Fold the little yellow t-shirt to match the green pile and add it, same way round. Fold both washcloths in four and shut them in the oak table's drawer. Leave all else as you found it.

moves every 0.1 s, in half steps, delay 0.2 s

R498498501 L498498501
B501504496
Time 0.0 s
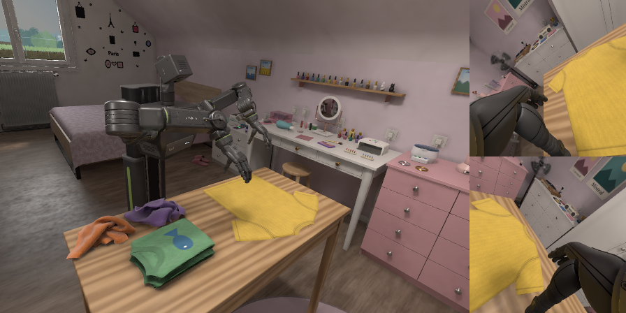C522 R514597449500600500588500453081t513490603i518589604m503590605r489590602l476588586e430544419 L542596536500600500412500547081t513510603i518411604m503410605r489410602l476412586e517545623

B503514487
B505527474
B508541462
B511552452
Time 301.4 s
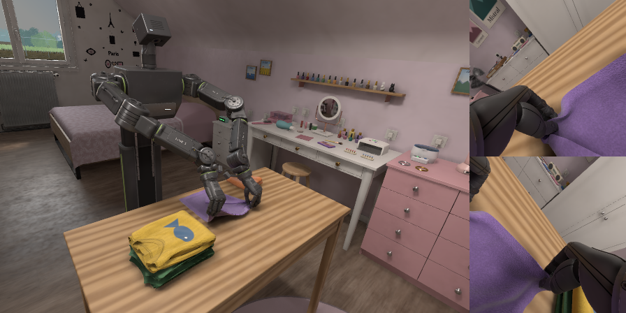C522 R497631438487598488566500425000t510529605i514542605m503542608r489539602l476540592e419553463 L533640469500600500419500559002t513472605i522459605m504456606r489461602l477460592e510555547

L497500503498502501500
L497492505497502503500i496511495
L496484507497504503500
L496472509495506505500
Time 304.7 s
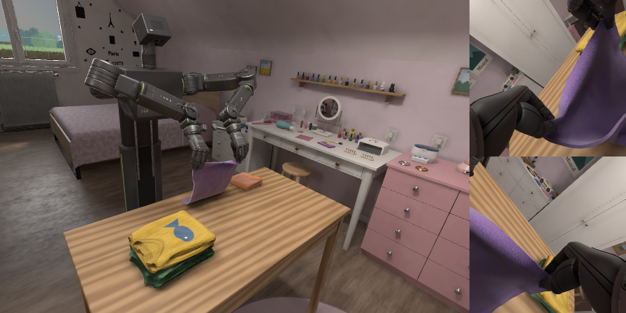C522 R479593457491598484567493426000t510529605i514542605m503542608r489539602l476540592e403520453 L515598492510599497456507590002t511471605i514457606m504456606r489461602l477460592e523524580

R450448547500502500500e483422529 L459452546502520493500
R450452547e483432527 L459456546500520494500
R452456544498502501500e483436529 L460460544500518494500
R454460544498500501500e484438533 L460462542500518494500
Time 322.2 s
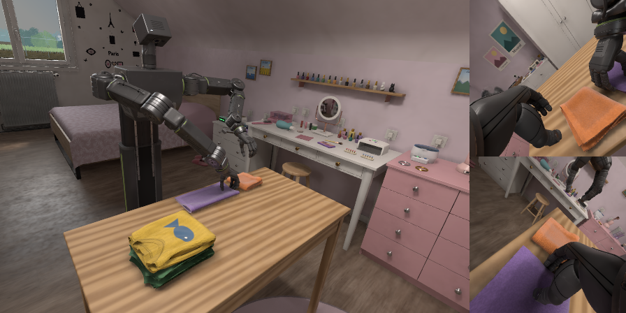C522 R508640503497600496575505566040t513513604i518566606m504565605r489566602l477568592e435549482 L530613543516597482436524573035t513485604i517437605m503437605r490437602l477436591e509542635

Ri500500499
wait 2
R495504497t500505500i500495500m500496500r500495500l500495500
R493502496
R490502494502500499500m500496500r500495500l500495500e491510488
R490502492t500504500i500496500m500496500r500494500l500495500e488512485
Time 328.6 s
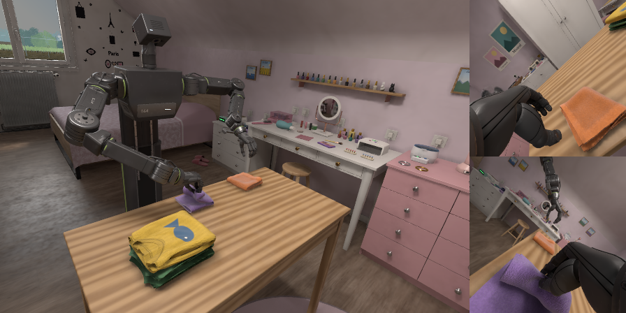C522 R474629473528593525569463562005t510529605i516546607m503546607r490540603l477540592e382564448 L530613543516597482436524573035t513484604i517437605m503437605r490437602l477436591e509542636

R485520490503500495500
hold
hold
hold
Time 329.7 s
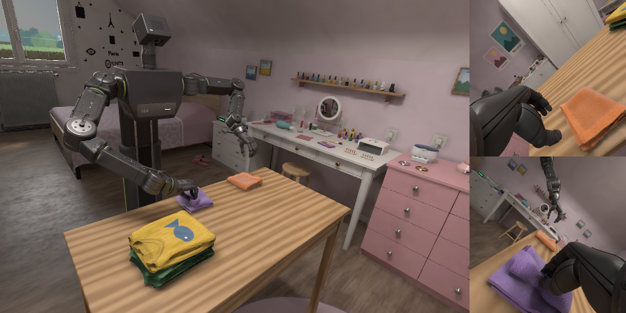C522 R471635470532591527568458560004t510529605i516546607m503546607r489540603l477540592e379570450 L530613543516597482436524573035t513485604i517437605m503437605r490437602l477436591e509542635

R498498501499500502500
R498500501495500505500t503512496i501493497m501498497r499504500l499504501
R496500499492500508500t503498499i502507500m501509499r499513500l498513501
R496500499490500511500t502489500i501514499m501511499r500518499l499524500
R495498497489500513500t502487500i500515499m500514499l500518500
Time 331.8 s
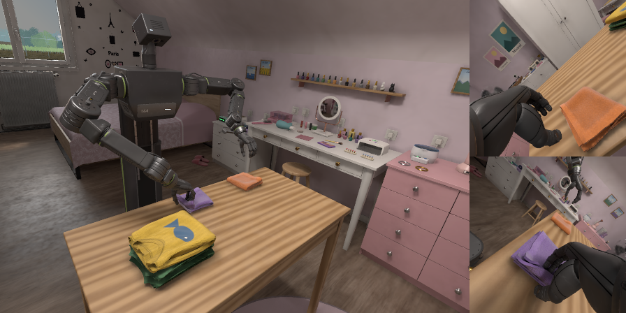C522 R463636462504600504575494566033t513517604i517562605m503562605r489562602l477564592e384551446 L530613543516597482436524573035t513485604i517437605m503437605r490437602l477436591e509542636

R474500480495500505500
R474500482
R475498484497500503500
R475492486498504501500
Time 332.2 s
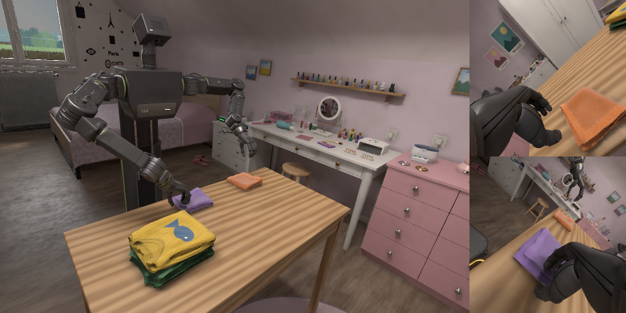C522 R459636459502600501575498566033t513517604i517562605m503562605r489562602l477564592e382550445 L530613543516597482436524573035t513485604i517437605m503437605r490437602l477436591e509542636

R474486486500506500500
R472476489501508498500
R471470491503512497500
R469464494505520495500
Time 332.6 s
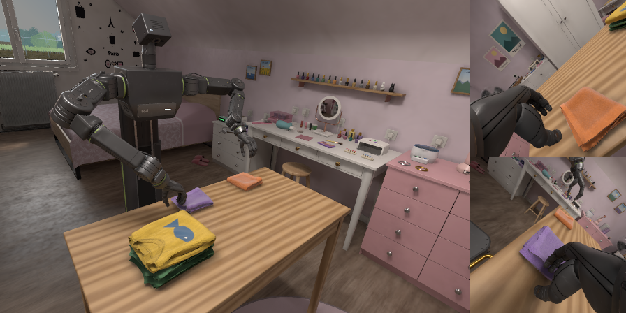C522 R455635456501600500576499565033t513517604i517562605m503562605r489562602l477564592e379548444 L530613543516597482436524573035t513485604i517437605m503437605r490437602l477436591e509542636

R466460497505528495500
R463454500505534495500
R459448503503538495500
R456442506503540495500e438444502
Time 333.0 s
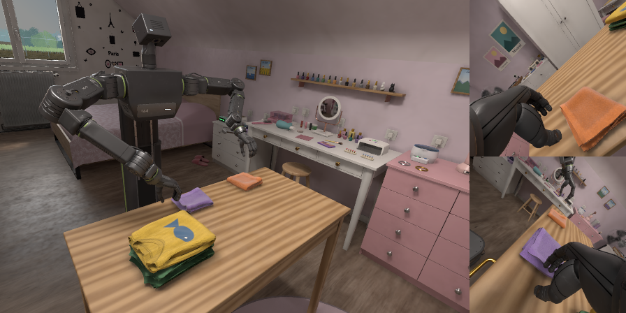C522 R450629455504600502583496556033t513517604i517562605m503562605r489562602l477564592e372544443 L530613543516597482436524573035t513485604i517437605m503437605r490437602l477436591e509542636

R457440510502538493500e433444506
R467454509503526495500e448462506
R481472507503514497500e470478504
L498500501
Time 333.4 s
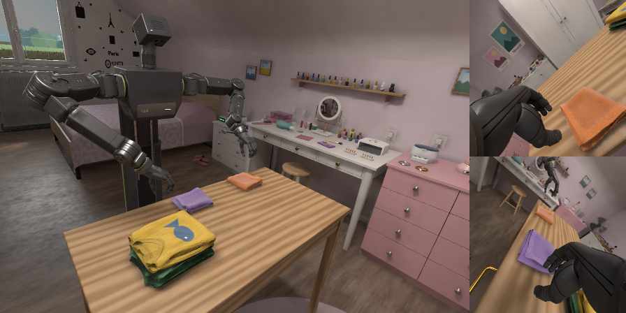C522 R444620456507600502593492537033t513517604i517562605m503562605r489562602l477564592e362535443 L530613543516597482436524573035t513484604i517437605m503437605r490437602l477436591e509542636

hold
hold
hold
B497500500
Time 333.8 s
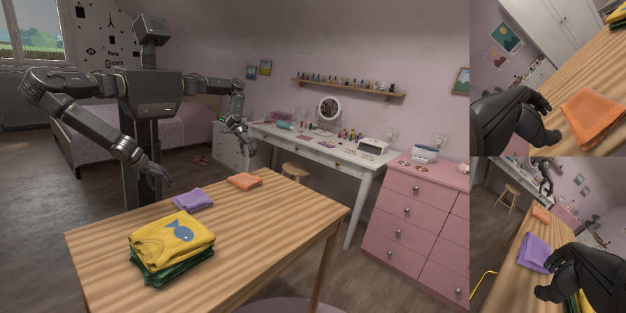C522 R443618456508600503594491533033t513517604i517562605m503562605r489562602l477564592e359532444 L530613543516597482436524573035t513485604i517437605m503437605r490437602l477436591e510542635

B490500500
B479499500
B467498499
B455497499
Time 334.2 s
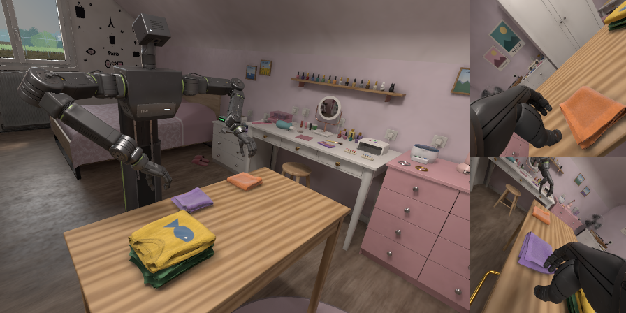C522 R441619458508600503594492534033t513517604i517562605m503562605r489562602l477564592e358532445 L529614544516597482436524573035t513484604i517437605m503437605r490437602l477436591e508542637

B446497499
B440497500
B435497500
B431497499
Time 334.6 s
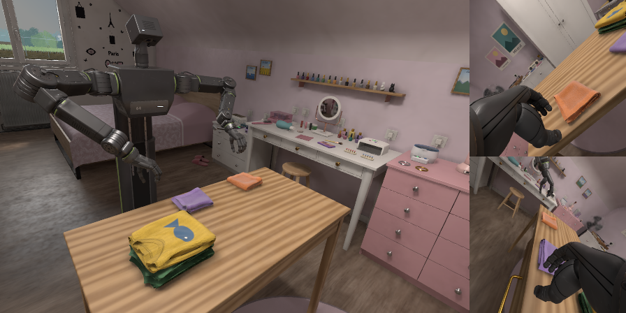C522 R427618472508600503594491533033t513517604i517562605m503562605r489562602l477564592e345531457 L515613558516597482436524573035t513484604i517437605m503437605r490437602l477436591e496542649

B430497499
B431496499
B434496500
B439497499
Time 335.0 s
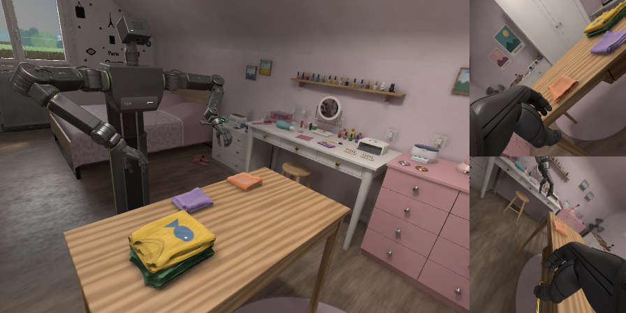C522 R407618492508600503594491533033t513517604i517562605m503562605r489562602l477564592e326532477 L495613578516597482436524573035t513484604i517437605m503437605r490437602l477436591e478542668

B446498499
B455498499
B465498500
B477499500
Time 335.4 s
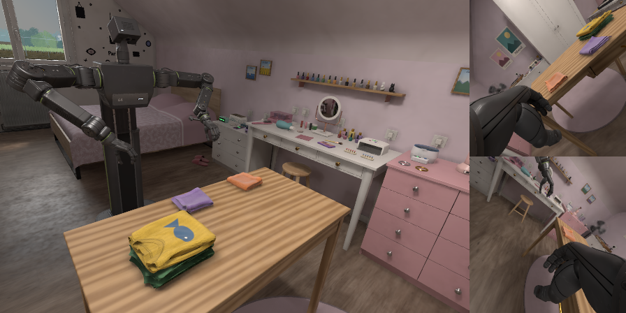C522 R390618509508600503594491533033t513517604i517562605m503562605r489562602l477564592e308532495 L478613595516597482436524573035t513484604i517437605m503437605r490437602l477436591e460542686

B488499500
hold
hold
R499500498
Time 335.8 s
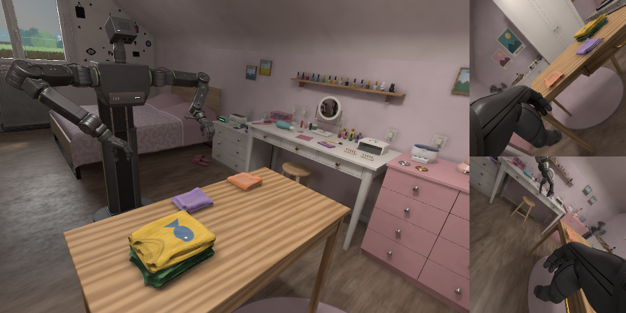C522 R384618516508600503594491533033t513517604i517562605m503562605r489562602l477564592e301532503 L472613601516597481436525573035t513484604i517437605m503437605r490437602l477436591e453542694

hold
hold
hold
hold
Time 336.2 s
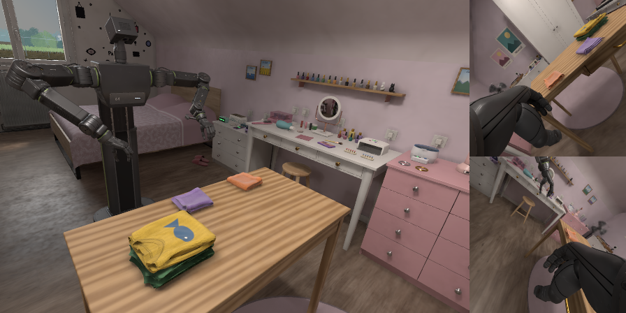C522 R384618515508600503594491533033t513517604i517562605m503562605r489562602l477564592e300532503 L473614601516597482436524573035t513484604i517437605m503437605r490437602l477436591e453542694

hold
hold
R499508502e500510500 L498506501e502508499
R497520503e500522500 L497518503e502522499
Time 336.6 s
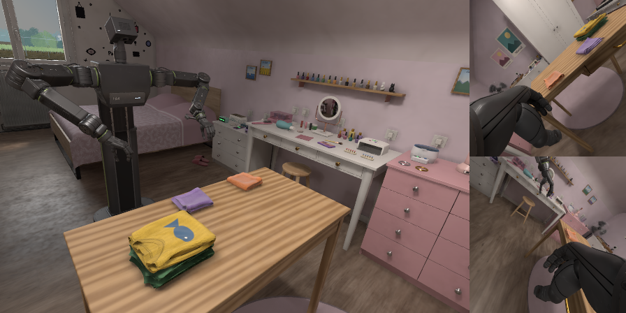C522 R384618515508600503594491533033t513517604i517562605m503562605r489562602l477564592e300532503 L473613601516597482436524573035t513484604i517437605m503437605r490437602l477436591e452542694

R499536502e500538500 L499536502e502538499
R498550501e502552499 L498552501e501550498
R498564501e504564499 L498566501e504558493
R498568501e504566499 L498568501e504560493
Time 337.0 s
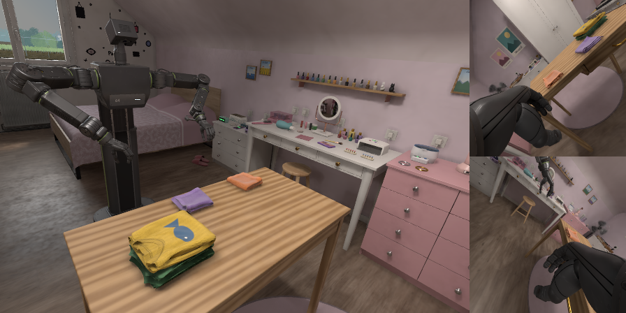C522 R384622515508600503594491533033t513517604i517562605m503562605r489562602l477564592e300535503 L473617601516597482436524573035t513484604i517437605m503437605r490437602l477436591e452545694

R498564501e502564499 L498564501e503560495
R498558501e502560499 L498558501e501560498
R498558501e502562499 L498560501e501560498
R498558501e502562499 L498558501e501560498
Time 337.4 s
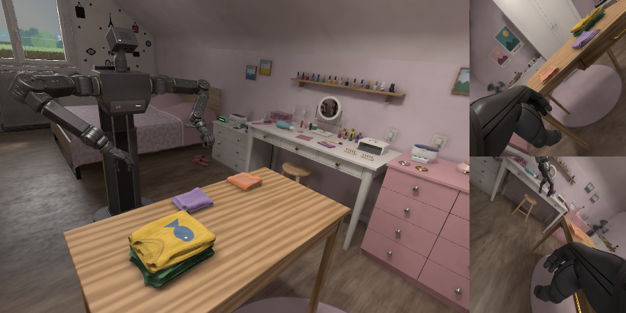C522 R384632515508600503594491533033t513517604i517562605m503562605r489562602l477564592e301544503 L473628601516597482436524573035t513484604i517437605m503437605r490437602l477436591e453554693

R499560502e502562499 L498558501e501558498
R498554501e500558500 L498552501e500556500
R499554502e500558500 L498554501e502556499
R498554501e500558500 L498554501e502556499
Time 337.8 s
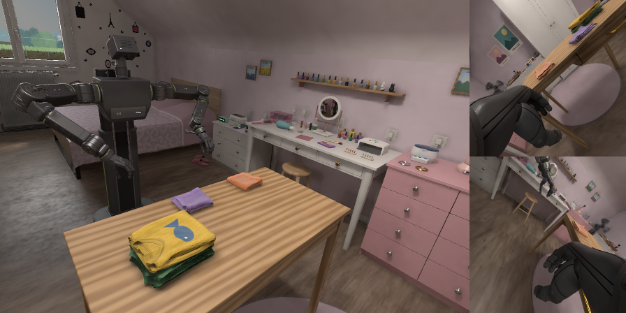C522 R384642515508600503594492533033t513517604i517562605m503562605r489562602l477564592e301554503 L473637601516597482436524573035t513484604i517437605m503437605r490437602l477436591e453563693

R498554501e502558499 L498556501e501556498
R498554501e502556499 L498554501e500556500
R498552501e500554500 L498552501e500556500
R499546502e498552501 L499544502e497556505
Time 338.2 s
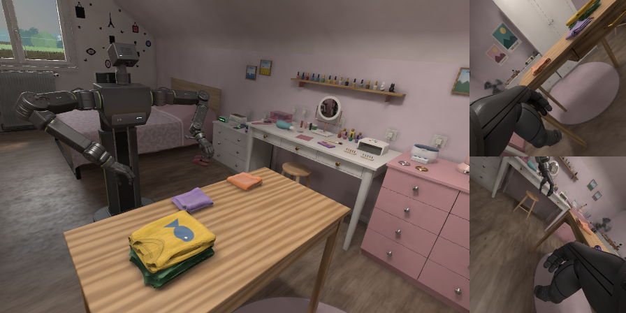C522 R384651515508600503594491533033t513517604i517562605m503562605r489562602l477564592e301563503 L473646601516597482436524573035t513484604i517437605m503437605r490437602l477436591e453572693

R499534502e498542501 L499534502e497546505
hold
hold
R498502501
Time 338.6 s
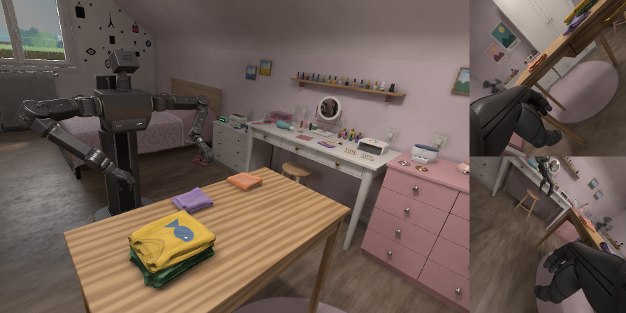C522 R384658515508600503594491533033t513517604i517562605m503562605r489562602l477564592e300571503 L473653601516597482436524573035t513484604i517437605m503437605r490437602l477436591e453581693

L498500501
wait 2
R505498495499504496500t500501500i500499500m500499500r500499500l500499500 L500494494499500498500t500503500i500497500m500497500r500496500l500496500
R510494489500510494500t500505499 L505488488498500499500t500508500i500491500m500491500r500491500l500491500
R516492483499516490500t500501500 L509484481497500497500t500514500i500486500m500486500r500486500l500487499
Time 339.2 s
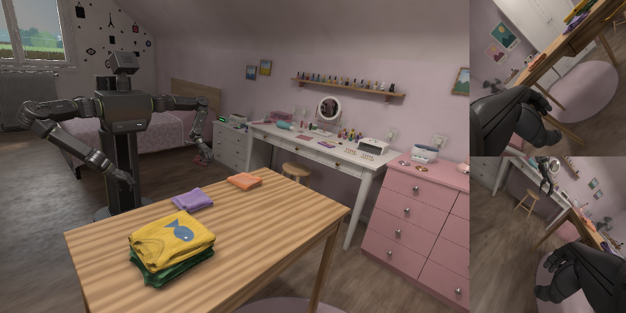C522 R384658515508600503594491533033t513517604i517562605m503562605r489562602l477564592e300572503 L473653601516597482436524573035t513485604i517437605m503437605r490437602l477436591e452582694

R520490480501518487500t500504500m500499500 L512480476495500495500t500517500i500484500m500483500r500485500l500485497
R523488477500520485500t500499500 L513478472495500495500t500517500i500485500m500483500r500486500l500487495
R527488476500524485500t500499500 L513476470495500495500t500512500l500491496
R528488474500526484500 L516474467495500495500i500494499r500493500
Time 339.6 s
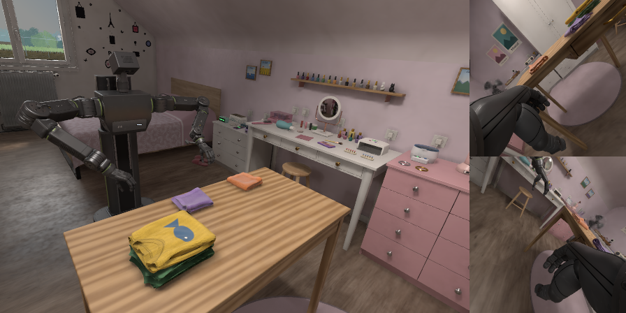C522 R387657512513599502596487525029t513520604i517561605m503561605r489561602l477563592e301571503 L474651598518596480437527573065t512499605i518421606m503421606r490422602l477420590e453582692

R530488471500528484500 L517472464494498493500r500495500
R532488466499530482500 L519470462492498494500t500501500
R534488466499530482500e531488500 L521470461492500494500t500501500
R536488463501532479500 L522470459492500494500
